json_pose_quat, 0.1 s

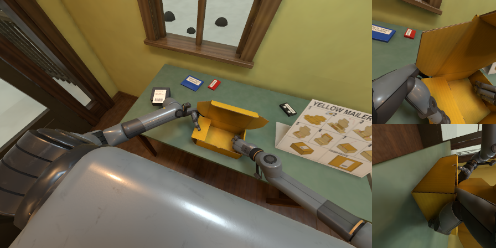R 463 -169 22, 67 -8 -73, 9 100 -2, 8, tips 14 31 123, 24 55 123, 6 57 123, -14 58 120. L 491 66 66, -29 -75 -60, -94 11 32, 96, tips 18 13 121, 29 -106 123, 6 -108 124, -18 -107 121. Base. Head 21 60. Camera 112 24 696, 46 18 -87, 36 -93 0
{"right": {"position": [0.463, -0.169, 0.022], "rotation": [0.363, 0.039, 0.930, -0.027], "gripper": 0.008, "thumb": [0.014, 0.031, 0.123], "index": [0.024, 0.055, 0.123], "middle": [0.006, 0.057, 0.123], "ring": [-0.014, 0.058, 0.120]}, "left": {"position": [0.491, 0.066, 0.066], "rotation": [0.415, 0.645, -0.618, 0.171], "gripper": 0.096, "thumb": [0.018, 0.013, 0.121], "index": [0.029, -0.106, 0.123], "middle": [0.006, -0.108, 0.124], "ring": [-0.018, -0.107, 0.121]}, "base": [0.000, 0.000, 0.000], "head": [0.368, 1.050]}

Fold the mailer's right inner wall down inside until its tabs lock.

{"right": {"position": [0.459, -0.155, 0.022], "rotation": [0.386, 0.033, 0.922, -0.016], "gripper": 0.009, "thumb": [0.015, 0.032, 0.123], "index": [0.024, 0.057, 0.123], "middle": [0.006, 0.060, 0.123], "ring": [-0.014, 0.061, 0.121]}, "left": {"position": [0.491, 0.067, 0.060], "rotation": [0.408, 0.645, -0.622, 0.176], "gripper": 0.088, "thumb": [0.012, 0.007, 0.122], "index": [0.029, -0.107, 0.123]}, "base": [0.000, 0.000, -0.001]}
